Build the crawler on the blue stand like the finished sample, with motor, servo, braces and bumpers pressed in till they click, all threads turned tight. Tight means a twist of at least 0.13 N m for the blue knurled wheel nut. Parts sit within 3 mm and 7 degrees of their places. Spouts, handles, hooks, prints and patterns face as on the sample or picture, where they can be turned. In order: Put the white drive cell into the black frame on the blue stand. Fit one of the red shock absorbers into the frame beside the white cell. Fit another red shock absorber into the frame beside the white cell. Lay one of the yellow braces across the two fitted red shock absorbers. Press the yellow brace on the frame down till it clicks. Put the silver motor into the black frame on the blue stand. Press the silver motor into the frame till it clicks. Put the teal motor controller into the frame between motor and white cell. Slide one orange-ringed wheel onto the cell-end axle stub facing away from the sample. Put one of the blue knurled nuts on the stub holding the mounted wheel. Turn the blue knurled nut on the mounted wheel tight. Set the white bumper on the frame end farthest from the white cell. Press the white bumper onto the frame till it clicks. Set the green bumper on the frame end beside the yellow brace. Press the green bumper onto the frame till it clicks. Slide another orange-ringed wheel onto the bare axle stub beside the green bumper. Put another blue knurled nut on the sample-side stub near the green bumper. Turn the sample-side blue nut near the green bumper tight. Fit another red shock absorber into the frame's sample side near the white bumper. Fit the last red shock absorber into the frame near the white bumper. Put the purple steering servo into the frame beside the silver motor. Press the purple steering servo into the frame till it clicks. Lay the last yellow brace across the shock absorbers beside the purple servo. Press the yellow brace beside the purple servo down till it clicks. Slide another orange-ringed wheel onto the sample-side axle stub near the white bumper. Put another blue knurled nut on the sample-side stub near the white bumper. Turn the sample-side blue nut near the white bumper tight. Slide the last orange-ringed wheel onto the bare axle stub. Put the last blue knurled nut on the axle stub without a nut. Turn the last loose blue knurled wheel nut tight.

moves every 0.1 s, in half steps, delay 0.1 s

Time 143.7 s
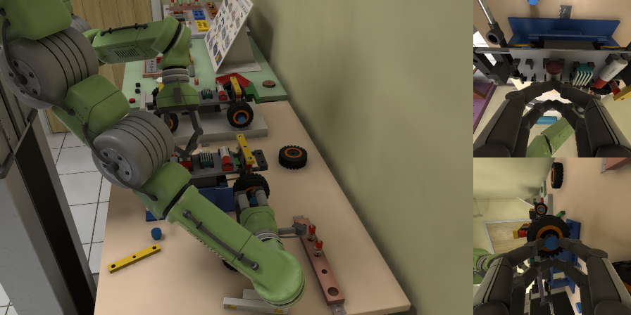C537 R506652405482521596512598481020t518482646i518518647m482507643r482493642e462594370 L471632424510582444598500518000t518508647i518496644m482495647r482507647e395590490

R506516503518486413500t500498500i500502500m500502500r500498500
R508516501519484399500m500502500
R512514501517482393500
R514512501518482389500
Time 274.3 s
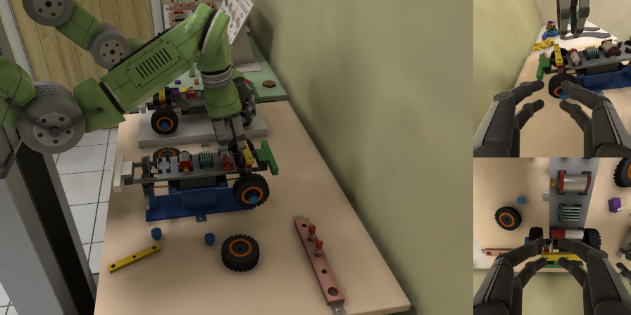C537 R503626421513599503473501596020t519482646i518518646m482518646r482482646e428588388 L503635470527542413405525483026t518521647i518479646m482479647r482521646e419595489

R610504439491464507500
R608510441493462507500 L498500500500500498500
R606520441493460507500
R601530443495460508500
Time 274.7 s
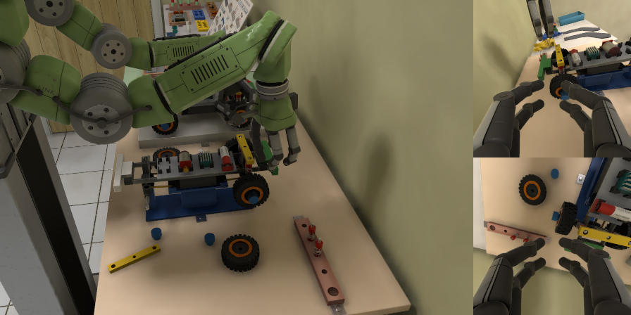C537 R526628408506600502448502585021t519482646i518519646m482519647r482481646e450586392 L503635471527542413405526483026t518521647i518479646m482479647r482521646e419595489

R591548450495464506500
R578562457498470504500
R553568469498478502500
R530566483498486500500
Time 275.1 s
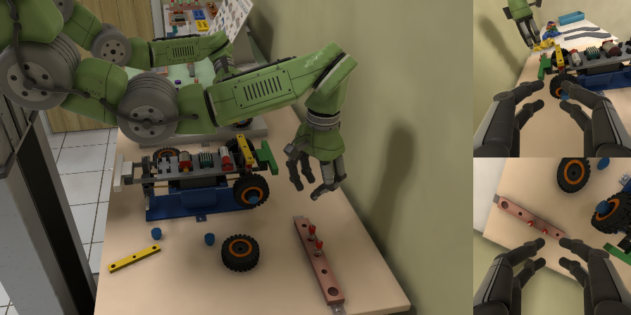C537 R543640399500600501430499572021t519482646i518519646m482519647r482481646e466587391 L504635470527542413405526483026t518521647i518479646m482479647r482521646e419595489

R510552495
R502534498498498498500 L496498500
R498516502
R498506502
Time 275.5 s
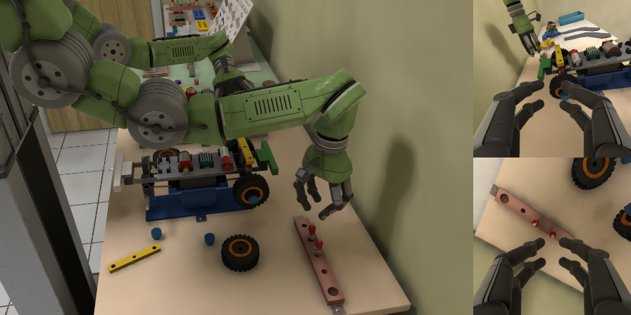C537 R544648398500600500428500570021t519482646i518519646m482519647r482481646e468589391 L503635470527542413405526483026t518521647i518479646m482479647r482521646e419595489

hold
hold
hold
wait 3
R498498502 L496498500
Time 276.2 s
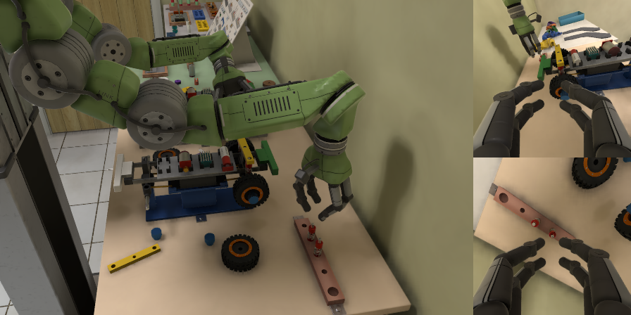C537 R544649398500600500428500570021t519482646i518519646m482519647r482481646e467589391 L503635470527542413405526483026t518521647i518479646m482479647r482521646e419595489

hold
L496498500
hold
hold
R498506502e502488500 Le504486502
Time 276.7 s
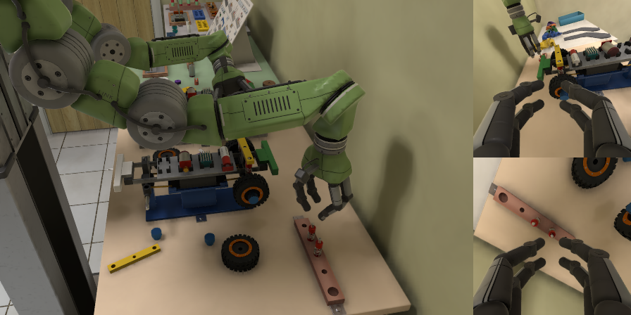C537 R544648398500600500428500570021t519482646i518519646m482519647r482481646e467589391 L503635470527542413405526483026t518521647i518479646m482479647r482521646e419595489

R498514502502500500500
R498524500504500502500
R498536500504500502500
R500540500
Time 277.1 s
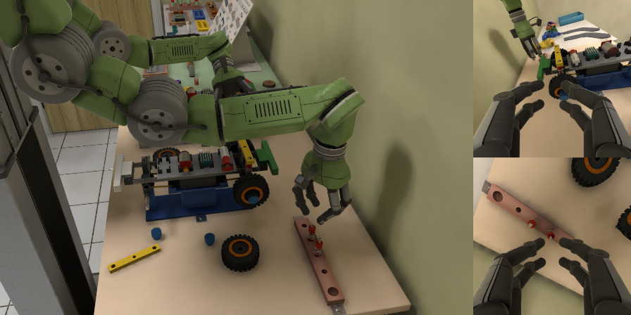C537 R544654399499600502428498570021t519482646i518519646m482519647r482481646e468588391 L503635470527542413405526483026t518521647i518479646m482479647r482521646e419593489

R498540500502500500500
R498528500
R498516500t500502500i500498500m500497500r500502500
R498508500t500504500i500495500m500495500r500504500
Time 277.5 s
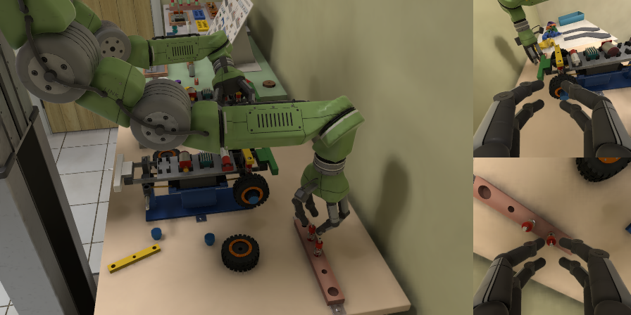C537 R544660399498600503428497570021t519482646i518519646m482518647r482481646e469589390 L503635470527542413405526483026t518521647i518479646m482479647r482521646e419593489

R498504500r500504500
Rt500504500i500495500m500495500r500504500
Rt500504500i500495500m500495500r500504500
Rt500499500i500500499m500495500r500504500
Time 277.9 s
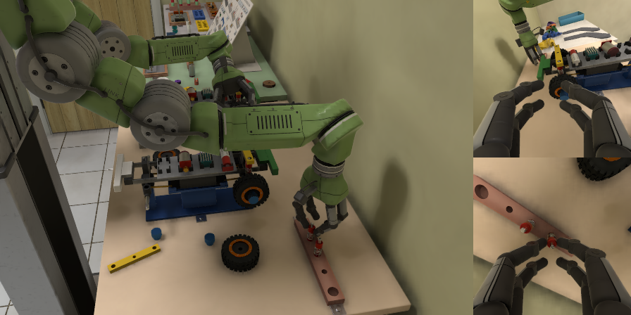C537 R544661399498600503428497570013t519486646i518515647m482513647r482486646e469589390 L503635470527542413405526483026t518521647i518479646m482479647r482521646e419593489

Ri500500499m500495500r500504500
Rm500495500r500505500
Rm500495500
Ri500501500m500495500r500505500
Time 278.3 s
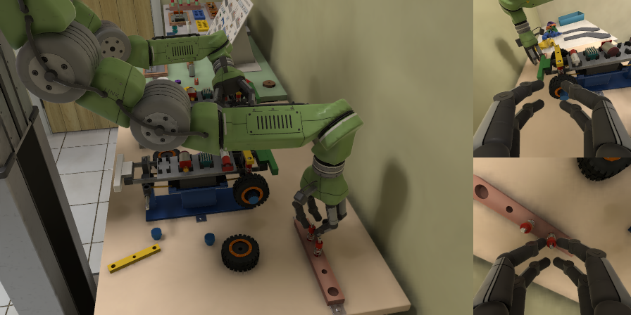C537 R544661399498600503428497570015t519484646i518515646m482507647r482491646e469589390 L503635470527542413405526483026t518521647i518479646m482479647r482521646e419593489

Rm500497500r500505500
Rr500501500
Rt500507498i500490497m500489495r500510496
Rt500502500i500499500m500498499r500504499
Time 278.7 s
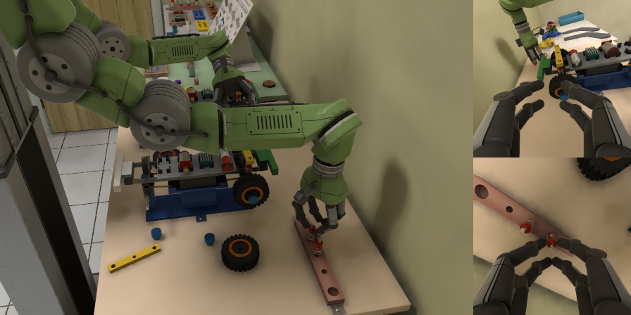C537 R544661399498600503428497570014t519485646i518515646m482505647r482492647e469589390 L503635470527542413405526483026t518521647i518479646m482479647r482521646e419593489

Rt499500500i500501500m500498499r500502499
Rt500505498i500492497m500489495r500511495
R498496500t500512495i500482492m500479489r500520490
R498486500t500516493i500477489m500474485r500525486
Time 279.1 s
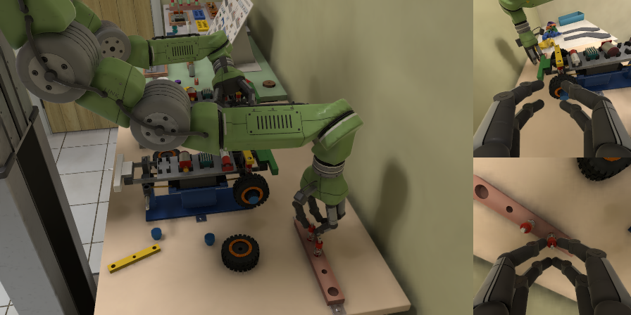C537 R544661399498600503428497570011t519486646i518513645m482504647r482493647e469589390 L503635470527542413405526483026t518521647i518479646m482479647r482521646e419593489

R498470500
R496442500t500516493m500475485
R492416501
R481392506500498500500
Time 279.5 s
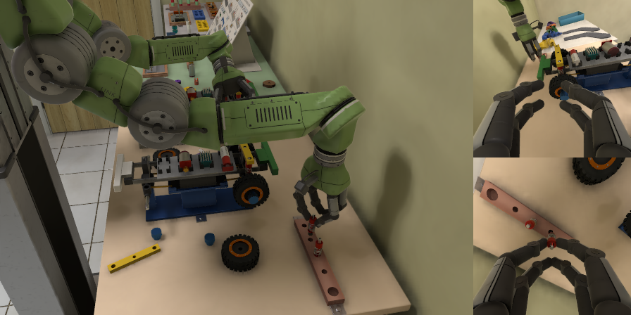C537 R544650399499600503428497570010t519487646i518513645m482504647r482494646e467587390 L503635470527542413405526483026t518521647i518479646m482479647r482521646e419593489

R465380513t500515493
R442384525500498502500
R419400535500496502500
R396426543498496502500
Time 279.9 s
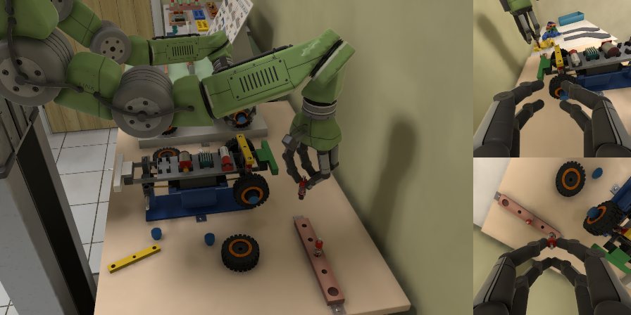C537 R533627404500600503427498568010t519487646i518513645m482504647r482494646e458582391 L503635470527542413405526483026t518521647i518479646m482479647r482521646e419593489

R381450548498496502500
R373474551500496502500e398478495 Le502502500
R371490553500496502500
R371500555500496504500
